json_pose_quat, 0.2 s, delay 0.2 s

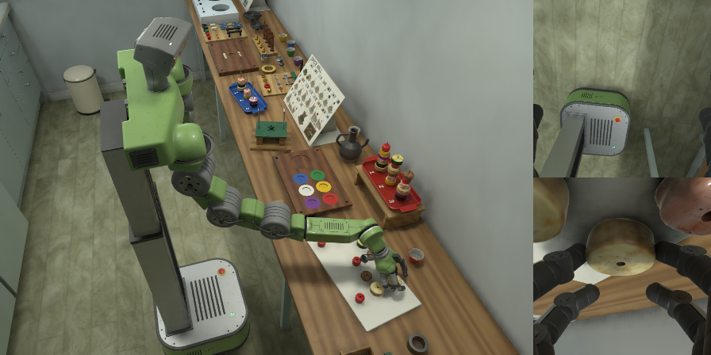R 702 -484 889, 44 -37 -82, 63 77 0, 46, tips 18 -31 146, 18 30 146, -18 27 146, -18 -27 146. L 95 750 1008, 0 0 -100, 100 10 0, 126, tips 18 74 147, 18 -74 147, -18 -74 147, -18 74 147. Base. Camera 47 -1050 2141, 20 68 -71, 96 -29 0
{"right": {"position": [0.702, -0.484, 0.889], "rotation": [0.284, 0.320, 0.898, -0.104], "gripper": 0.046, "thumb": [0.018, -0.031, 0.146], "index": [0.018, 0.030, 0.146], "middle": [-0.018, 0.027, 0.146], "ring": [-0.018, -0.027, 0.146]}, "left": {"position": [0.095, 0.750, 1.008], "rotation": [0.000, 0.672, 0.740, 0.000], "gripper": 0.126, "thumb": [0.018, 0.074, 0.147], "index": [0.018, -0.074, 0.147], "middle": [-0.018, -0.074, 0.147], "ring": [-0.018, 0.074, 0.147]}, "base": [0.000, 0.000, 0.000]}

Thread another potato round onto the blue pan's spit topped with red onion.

{"right": {"position": [0.702, -0.484, 0.891], "gripper": 0.030, "thumb": [0.018, -0.025, 0.146], "index": [0.018, 0.023, 0.145], "middle": [-0.018, 0.023, 0.145], "ring": [-0.018, -0.022, 0.145]}}
